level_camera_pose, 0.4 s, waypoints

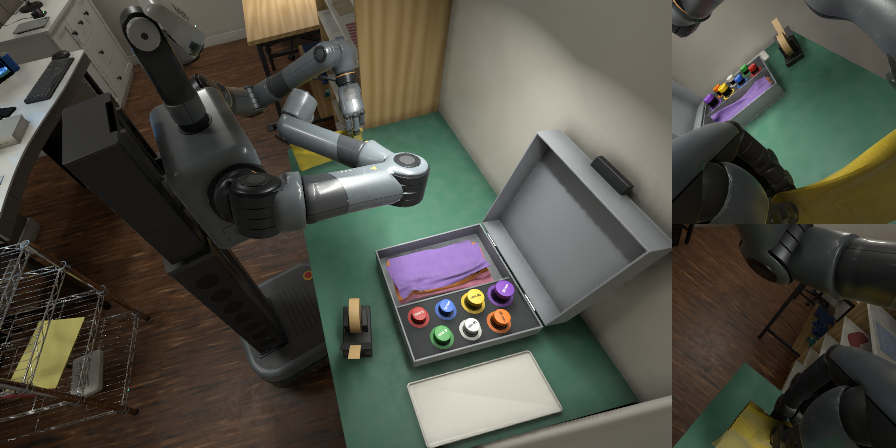R -201 692 836, 0 100 -1, -25 1 97, 0, tips 17 45 121, 24 57 124, 6 55 123, -14 43 56. L -44 690 867, 0 100 0, -25 0 97, 0, tips 17 -44 120, 25 -58 124, 6 -54 123, -14 -42 57. Base. Camera 1599, -11 80 59, 99 13 0
R450673459500600499475501597000t500500500i500500500m500500500r500500500 L489673467500600500475500597000t500500500i500500500m500500500r500500500 B500500500

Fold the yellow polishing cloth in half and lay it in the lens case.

R450673459500600500475500597000t504523488i499485494m500487493 L489673466500600500475500597000t503477488i499516493m500511494 B500500403
